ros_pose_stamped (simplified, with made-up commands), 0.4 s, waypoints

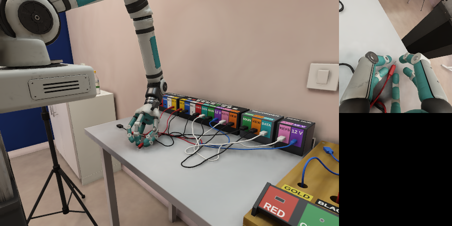R 343 -2 28, -64 -36 -68, -28 93 -23, 39, tips 0 -28 146, 26 -9 147, 16 22 147, -15 22 146, -25 -9 146. Base. Camera -31 -608 350, 62 72 -29, 75 -66 -3
pose: {position: {x: 0.3434, y: -0.0021, z: 0.0279}, orientation: {x: 0.089, y: -0.912, z: 0.161, w: 0.366}}
gripper: {position: 0.0389}
thumb: {thumb_x: 0.0000, thumb_y: -0.0281, thumb_z: 0.1463}
index: {index_x: 0.0261, index_y: -0.0085, index_z: 0.1469}
middle: {middle_x: 0.0164, middle_y: 0.0225, middle_z: 0.1465}
ring: {ring_x: -0.0149, ring_y: 0.0219, ring_z: 0.1461}
little: {little_x: -0.0252, little_y: -0.0090, little_z: 0.1458}
base: {forward: 0.0000, left: 0.0000, turn_left: 0.000}

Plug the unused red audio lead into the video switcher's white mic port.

pose: {position: {x: 0.3470, y: -0.0005, z: 0.0220}, orientation: {x: 0.089, y: -0.912, z: 0.161, w: 0.366}}
gripper: {position: 0.0118}
thumb: {thumb_x: 0.0000, thumb_y: -0.0129, thumb_z: 0.1464}
index: {index_x: 0.0109, index_y: -0.0031, index_z: 0.1462}
middle: {middle_x: 0.0072, middle_y: 0.0095, middle_z: 0.1468}
ring: {ring_x: -0.0074, ring_y: 0.0101, ring_z: 0.1463}
little: {little_x: -0.0126, little_y: -0.0039, little_z: 0.1462}
base: {forward: 0.0001, left: 0.0000, turn_left: 0.000}
